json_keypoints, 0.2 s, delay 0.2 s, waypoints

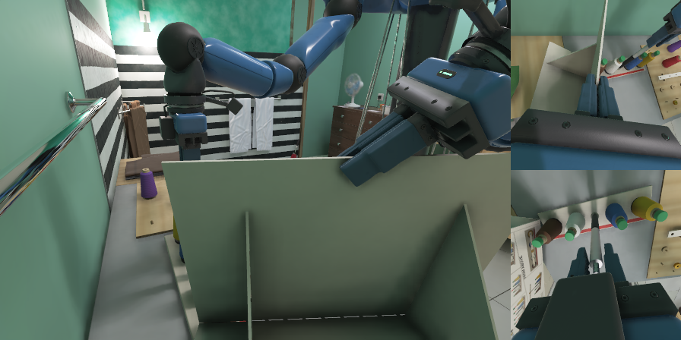R 712 -175 255, 0 -1 -100, -38 -92 1, 27. L 711 133 353, 41 -60 -69, -70 -69 18, 7. Base. Camera 967 227 443, -69 -63 -36, -68 73 2
{"right": {"points": [711.7, -173.9, 374.9, 721.0, -153.3, 254.8, 703.1, -196.6, 255.1]}, "left": {"points": [661.3, 205.1, 435.5, 701.1, 123.7, 355.7, 720.0, 142.3, 350.7]}, "base": [0.0, 0.0, 0.000]}

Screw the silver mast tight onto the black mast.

{"right": {"points": [709.7, -173.3, 375.1, 715.5, -165.7, 255.1, 707.9, -184.2, 255.2]}, "left": {"points": [661.2, 205.2, 436.6, 702.7, 125.9, 356.0, 716.7, 139.6, 352.3]}, "base": [-0.1, -0.3, 0.000]}
